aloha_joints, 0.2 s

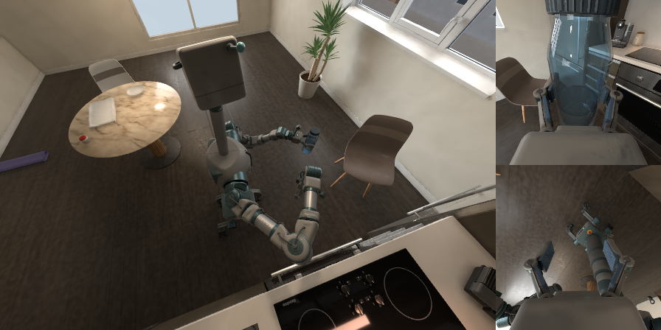R joints 126 54 -106 123 -68 90 116, 381 -216 1067, 0 -1 -100, -77 -64 1, 85. L joints 24 20 -15 124 -149 45 2, 573 107 1070, 85 -52 0, -52 -85 -1, 66. Torso joints 334. Base. Camera 70 -511 1948, 5 51 -86, 99 -16 -4
[0.418, 0.351, -0.269, 2.162, -2.603, 0.783, 0.039, 0.68, 2.205, 0.938, -1.848, 2.141, -1.183, 1.570, 2.026, 0.88, 0.334, 0.000, 0.000, 0.000]

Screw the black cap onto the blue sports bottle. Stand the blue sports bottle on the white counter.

[0.421, 0.349, -0.271, 2.162, -2.605, 0.787, 0.040, 0.58, 2.204, 0.940, -1.849, 2.139, -1.184, 1.571, 2.022, 0.88, 0.334, 0.049, 0.016, -0.090]
